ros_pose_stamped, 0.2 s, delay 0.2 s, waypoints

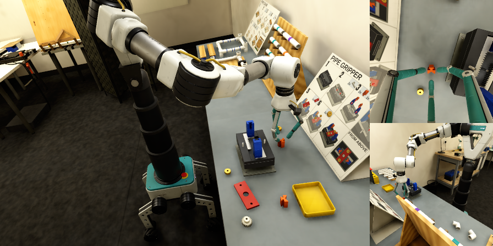R 553 -299 54, 0 0 -100, -94 34 0, 35, tips 0 -24 200, 21 12 199, -21 12 199. Base. Camera 251 -1018 740, -7 80 -59, 98 -6 -19
pose: {position: {x: 0.5527, y: -0.2994, z: 0.0537}, orientation: {x: 0.575, y: -0.818, z: -0.002, w: 0.001}}
gripper: {position: 0.0355}
thumb: {thumb_x: 0.0000, thumb_y: -0.0243, thumb_z: 0.1997}
index: {index_x: 0.0212, index_y: 0.0118, index_z: 0.1992}
middle: {middle_x: -0.0207, middle_y: 0.0118, middle_z: 0.1990}
base: {forward: 0.0000, left: 0.0000, turn_left: 0.000}

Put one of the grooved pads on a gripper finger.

pose: {position: {x: 0.5526, y: -0.3000, z: 0.0522}, orientation: {x: 0.574, y: -0.819, z: -0.002, w: 0.000}}
gripper: {position: 0.0357}
thumb: {thumb_x: 0.0000, thumb_y: -0.0242, thumb_z: 0.1993}
index: {index_x: 0.0215, index_y: 0.0119, index_z: 0.1993}
middle: {middle_x: -0.0210, middle_y: 0.0119, middle_z: 0.1991}
base: {forward: 0.0000, left: -0.0001, turn_left: 0.000}
